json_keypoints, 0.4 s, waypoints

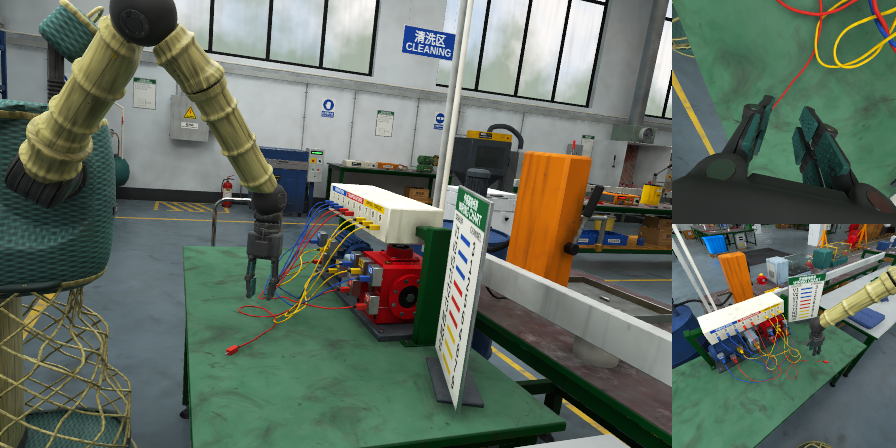R 585 -384 131, -3 -9 -100, 93 -36 0, 36. Base. Camera 390 -1522 533, 31 93 -18, 95 -29 10
{"arm": {"points": [589.4, -373.3, 250.0, 559.2, -373.7, 130.5, 611.6, -393.9, 130.6]}, "base": [0.0, 0.0, 0.000]}

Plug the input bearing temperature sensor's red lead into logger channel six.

{"arm": {"points": [540.3, -430.4, 172.7, 510.7, -420.4, 53.5, 552.6, -457.8, 53.2]}}
